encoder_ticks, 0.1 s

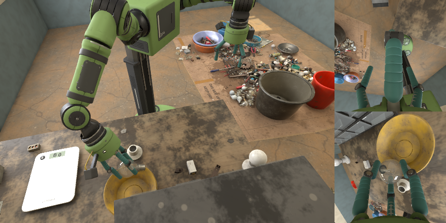R joints -41 143 -61 83 -116 -56 102, 381 -632 119, 49 5 -87, -40 -87 -28, 52. L joints 103 3 -85 74 101 -99 72, 475 -51 209, 0 0 -100, 0 -100 0, 102. Torso joints 708. Camera 643 -770 669, -39 55 -74, 84 54 -4
1580,3673,1358,2993,729,1414,3210,52,3224,2086,1081,2892,3200,922,2872,102,708

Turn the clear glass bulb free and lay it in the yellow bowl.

1444,3643,1373,2816,723,1315,3665,43,3223,2086,1081,2892,3201,922,2872,102,709
